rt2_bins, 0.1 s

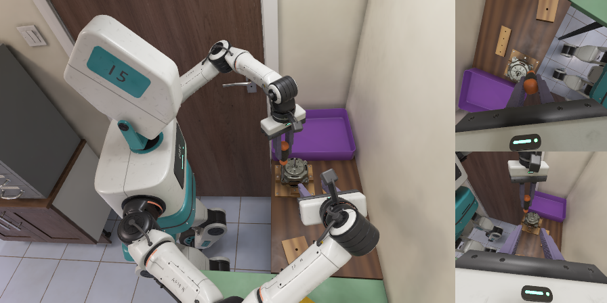R 505 -183 323, -1 77 -64, 100 0 0, 50. L 470 24 230, 0 0 -100, -92 -38 0, 29. Base. Camera 347 -581 970, -6 66 -75, 99 -8 -15

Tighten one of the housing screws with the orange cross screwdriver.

0 128 128 128 128 128 128 156 128 128 128 128 128 86 255 128 128 128
